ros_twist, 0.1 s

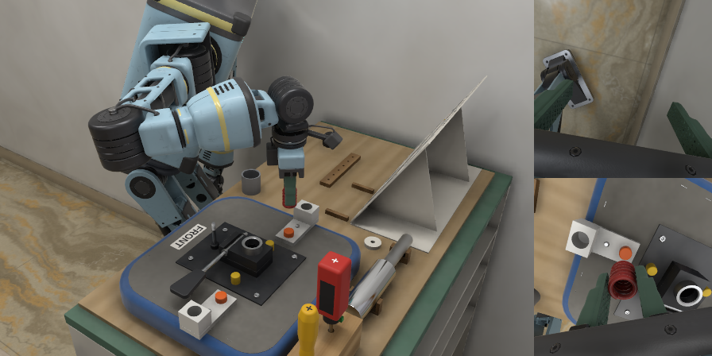R 291 -497 1019, 2 0 -100, 10 -99 0, 29. L -24 279 341, -4 9 -100, 50 87 6, 110. Base. Camera 313 -1421 1648, -6 84 -54, 100 7 0

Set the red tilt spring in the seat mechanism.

right_twist: {linear: {x: -0.043, y: -0.036, z: 0.005}, angular: {x: 0.00, y: -0.01, z: -0.40}}
right_gripper: {position: 0.001}
left_twist: {linear: {x: 0.000, y: 0.000, z: 0.000}, angular: {x: 0.00, y: 0.00, z: 0.00}}
left_gripper: {position: 0.110}
cmd_vel: {linear: {x: 0.000, y: 0.000}, angular: {z: 0.00}}
